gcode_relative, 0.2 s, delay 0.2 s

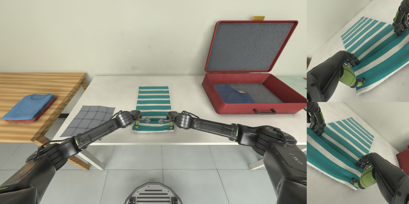R 492 -104 20, 3 7 -100, 100 8 3, 45, tips 16 20 124, 21 79 125, 4 82 125, -13 80 122, -28 82 109. L 499 95 22, 3 -6 -100, -99 10 -3, 52, tips 15 -14 124, 21 -81 126, 4 -82 125, -12 -81 122, -27 -82 109. Base. Head 0 46. Camera 103 0 626, 70 0 -72, 0 -100 0

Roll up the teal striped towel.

T1 G91 G1 X-2.1 Y0.0 Z-0.6 A0.0 B0.0 C0.0 S2.3
T1 M100 (thumb) 1.1 4.5 -1.5
T1 M100 (index) 0.0 -3.1 -1.2
T1 M100 (middle) 0.0 -3.2 -0.7
T1 M100 (ring) 0.0 -3.5 0.1
T1 M100 (little) 0.0 -4.2 0.0
T2 G91 G1 X-2.9 Y0.1 Z0.0 A0.0 B0.0 C0.0 S1.1
T2 M100 (thumb) 2.3 -28.5 -10.2
T2 M100 (index) 0.0 17.1 -4.0
T2 M100 (middle) 0.0 11.3 -3.0
T2 M100 (ring) 0.0 3.1 0.0
T2 M100 (little) 0.0 3.0 0.0
